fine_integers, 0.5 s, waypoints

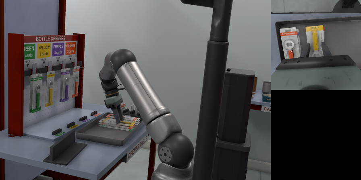R 411 -431 823, -34 -4 -94, -10 99 0, 40. Base. Camera -153 1003 1279, 32 -93 -19, -94 -34 7
41051,-43109,82332,1397,-27863,306,4028,0,0,0

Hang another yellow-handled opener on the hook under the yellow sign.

41070,-43098,82311,1400,-27861,304,28,-1,-23,0
